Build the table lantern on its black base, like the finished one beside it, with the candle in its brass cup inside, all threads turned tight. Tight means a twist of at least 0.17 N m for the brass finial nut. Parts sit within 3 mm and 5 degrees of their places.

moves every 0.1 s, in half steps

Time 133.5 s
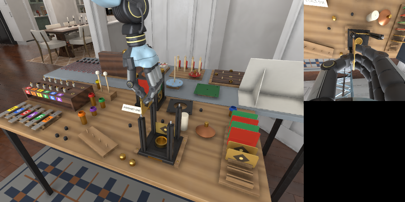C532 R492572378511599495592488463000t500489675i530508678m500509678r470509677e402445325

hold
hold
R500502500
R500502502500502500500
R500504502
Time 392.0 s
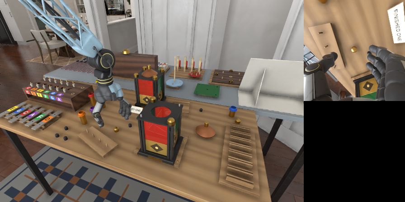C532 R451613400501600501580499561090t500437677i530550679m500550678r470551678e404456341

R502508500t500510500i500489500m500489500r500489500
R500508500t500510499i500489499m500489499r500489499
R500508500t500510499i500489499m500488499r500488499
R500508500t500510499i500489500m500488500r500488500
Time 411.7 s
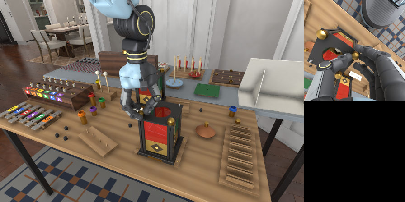C532 R487580365499600500402499482018t500481674i530509674m500523678r470507674e430436299

R496502499500594502500t500511496i500503501m500486496r500503501
R496502499500598502500t500509497i500503501m500487496r500503501
R496504499500598502500t500508497i500504501m500489496r500504501e481500509
R496504501498596500500m500489497
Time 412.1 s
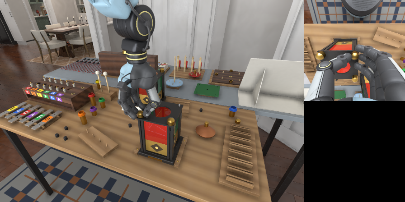C532 R487580365499600501414498551019t500480675i530512675m500522679r470510675e428436301

R496504501498596500500t500507497r500502501
R498504500500598500500t500510497r500500501
R498504500500598500500t500511496i500499500m500489496r500499500
R498504500500596500500
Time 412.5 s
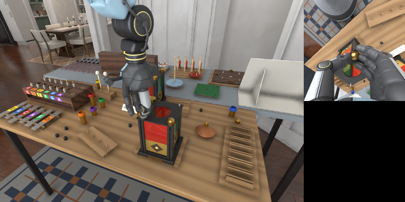C532 R487580365500600501464499593019t500480675i530514676m500522679r470512676e424436303

R498504502500596500500m500488496
R498504502502596500500t500510497
R498504502500598500500e478502513
R500504502500598500500t500509497
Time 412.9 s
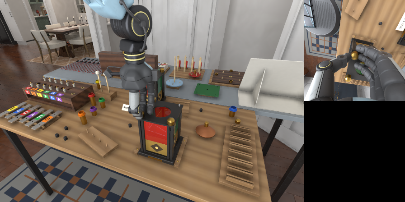C532 R487580364501600501521499598019t500480675i530513676m500522679r470511676e421436305

R500504502500596500500
R500504502502596500500t500508498i500501501m500489497r500501501
R500504502502596500500e475506520
R502504502500596500500t500507498
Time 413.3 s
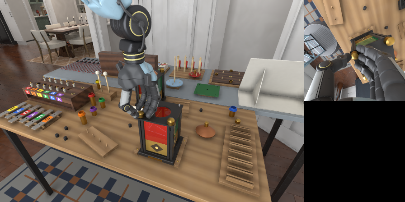C532 R487580364501600501582498557019t500479675i530514676m500522679r470512676e417437308

R502506502500598500500t500506498i500501500m500491497r500501500
R502506502500600500500t500505498m500492497
R502506502500600500500t500504498i500502500r500502500
R502506502500602500500t500505498m500491497r500501500
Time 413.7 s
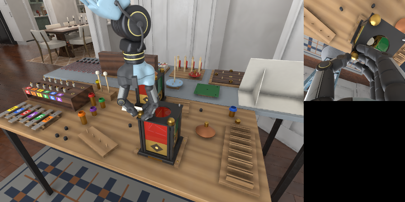C532 R487580365501600500600499502019t500479675i530514677m500522679r470513676e411439314

R502504502500604500500t500507498i500499500m500490497r500499500e459518538
R502504500500606500500t500512496i500497499m500489496r500497499
R502506500498608500500t500514495i500496499m500488496r500496499
R502506500498610500500t500513496
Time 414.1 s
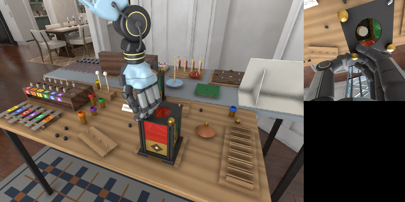C532 R487580365501600499570499429019t500479675i530513676m500521678r470511676e404443322

R502506500498612500500t500511496i500499500r500499500
R502506498498614498500t500509497i500501500m500489496r500501500e446542558
R504506497498614498500t500507498m500490497r500502501
R502506498500602500500t500506498i500502501r500502501
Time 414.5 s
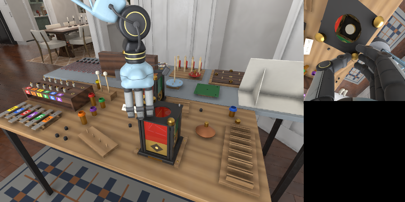C532 R487580365500600498500498400019t500479675i530512676m500522678r470511676e394451333

R502506498500562500500
Rr500501500
Ri500501500
Rr500501500
Rt500505499m500491497
R502504498t500502499m500496499
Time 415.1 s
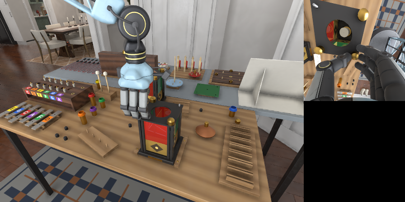C532 R487580365500600499473499404019t500479675i530514677m500522678r470513676e391454337

R502502498t500499500m500500501
R502502498500470500500m500501500
R500502498500428500500i500501500r500501500e525470464
R500502498500398500500t500499500i500502500m500501499r500502500
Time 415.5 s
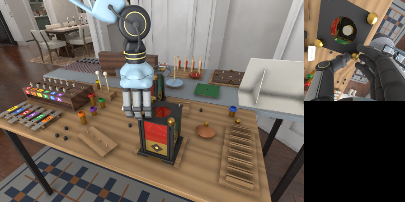C532 R487580365500600499494499400022t500477675i530515677m500523679r470513676e393452334

R500502498500390500500t500498500i500503500m500502500r500503500
R500502498500390500500t500496500i500504500m500504500r500504500
R500502498500390500500t500496499
R500502500500392500500m500501500
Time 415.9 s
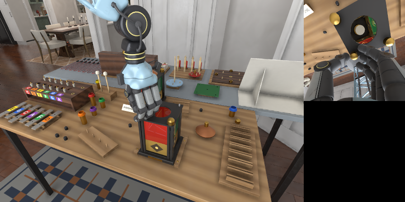C532 R487580365501600499565498424029t500474675i530518677m500526679r470517676e403444323

R500502500500396500500t500499500i500504501r500505501
R500502500500398500500t500500501i500505501m500499500r500506501
R500502500502398500500i500505501r500506501
R500502500502400500500r500504501
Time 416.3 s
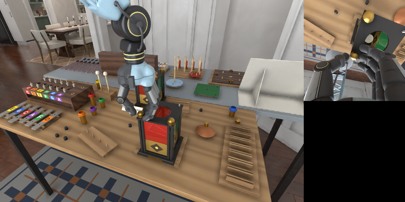C532 R487580365502600500600498494029t500473676i530523678m500526679r470523677e411439315

R500502500500402500500
R500502500500402500500e520490473
R500502500500402500500r500501500
R500502498500402500500
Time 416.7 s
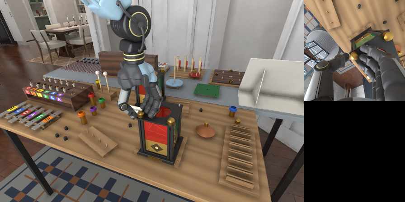C532 R487580365501600501581498558029t500473676i530524678m500526679r470524678e416438309

R500500500500404500500
R500502500500406500500
R502502500500406500500
R502502500500406500500
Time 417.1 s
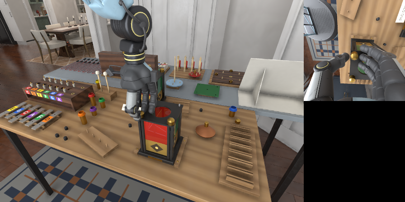C532 R487580365501600501536499593029t500473676i530524678m500526679r470525678e421436305

R500502500500406500500
R500502500500406500500
R500502500500406500500
R502502500500406500500
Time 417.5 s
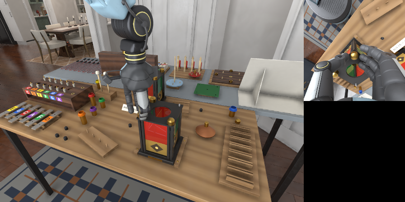C532 R487580365500600501464499593029t500473676i530524678m500526679r470525678e424436303

R500502500500406500500
R500502500500406500500
R500502500500406500500e507498493
R500502500500406500500
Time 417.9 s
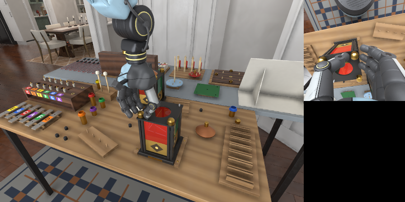C532 R487580365499600501415499552029t500473676i530524678m500526679r470525678e427436301

R500504500500406500500
R500502500500406500500
R500502500500406500500
R500502500500410500500
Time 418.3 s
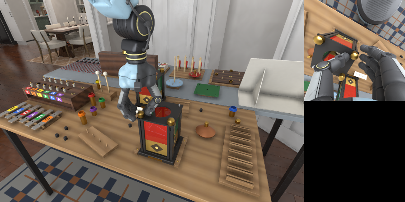C532 R487580365499600500400499497029t500473676i530524678m500526679r470525678e430436300

R500502500500436500500
R502502500500470500500
hold
hold
hold
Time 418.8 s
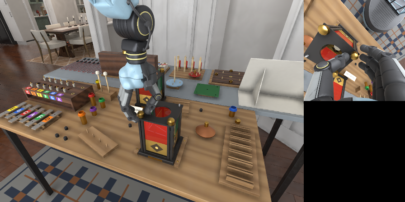C532 R487580365499600499405499469029t500473676i530524678m500526679r470525678e431436299

Rt500503500i500498500m500496499r500498500
Rt500505500i500496500m500494499r500495500
Rt500505500
Rt500505500i500496500m500499500r500495500
Rt500507497i500498499m500496499r500497499
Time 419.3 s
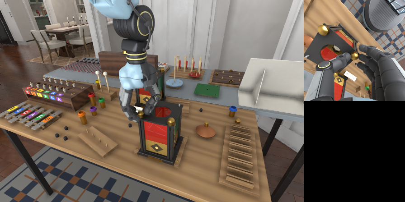C532 R487580365499600499405499469022t500477676i530521678m500522678r470521678e431436299

Rt500517493i500493497m500490497r500493497
R498502498500506500500t500524489i500490496m500486495r500490496
R498502498500518500500t500521490
R496502499500536500500i500494499m500484495r500494499
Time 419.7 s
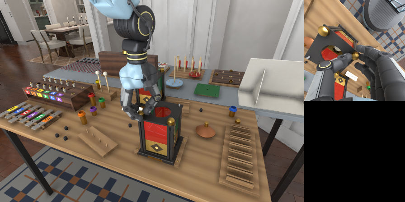C532 R488580365499600500403499474018t500481674i530511674m500523678r470511674e431436299

R496502499500564500500t500518493i500498500r500498500
R494502499500586500500t500516494i500500501m500484495r500500501
R494502499500596500500t500514495i500502501m500485496r500502501
R494504501500596502500t500512496i500502501m500487496r500503501
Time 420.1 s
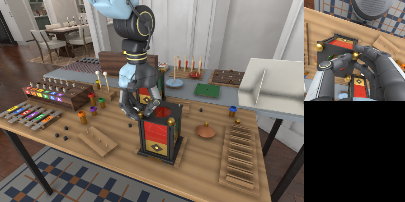C532 R488580365499600500401499517018t500481675i530510674m500523678r470509675e429436300

R496504501500596502500t500510497i500503501m500489497r500504501e481500509
R496504501500598500500t500508497i500504501m500490497
R494504503500598500500t500507497m500491497r500503501
R496504503500598500500t500506498i500503501m500490497r500503501
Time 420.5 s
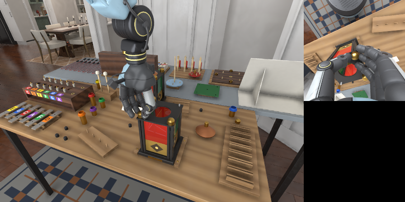C532 R487580364500600501439499580019t500480675i530514676m500523679r470513676e426436302

R498504502500596502500t500507498
R498504502500596500500t500510497i500499500m500489497r500499500
R498504502500596500500i500499500
R498504502500598500500t500511496e478502513
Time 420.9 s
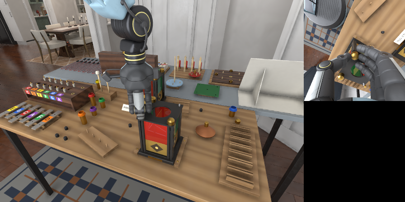C532 R487580364500600501492499600019t500480675i530514676m500522679r470514676e423436303

R501504504500598500500t500509497
R501504504500598500500t500508497r500501500
R501504504500596500500t500507498i500501501m500490497
R500506502502596500500
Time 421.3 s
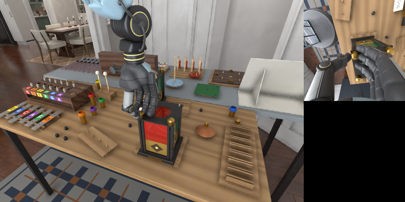C532 R487580364501600501562499578019t500480675i530514676m500522679r470514676e419437307

R502506502502598500500i500501500e473506520
R502506502500598500500t500507498m500491497
R502506502500598500500r500501501
R502506502500600500500
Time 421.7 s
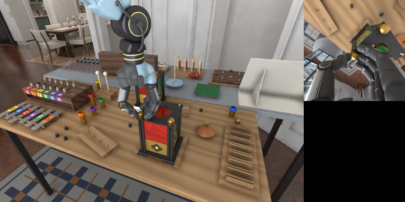C532 R487580365501600500595499531019t500479676i530515676m500522679r470514676e414438311

R502506500500602500500
R502506502498604500500
R502506500498606498500e457520540
R502506500500608498500
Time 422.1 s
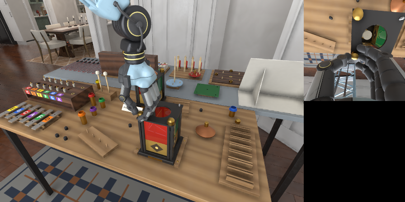C532 R487580365501600499589499454019t500479676i530515676m500522678r470515677e408441318

R502506500500610500500
R504506497500612500500e451532553
R502506498498612500500
R500506498498614500500
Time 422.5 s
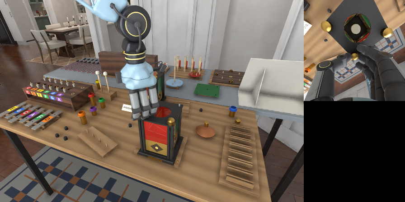C532 R487580365500600499533499406019t500479676i530515676m500522678r470515677e398447328

R502506498498614500500
R502506498498592500500
R500506498500550500500
R500506498500516500500
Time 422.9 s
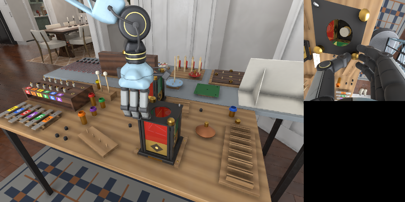C532 R487580365500600499475499403019t500479676i530515676m500522678r470515677e391454337

hold
hold
R500504498t500505498m500494498
R500504498498494500500t500502499m500498499
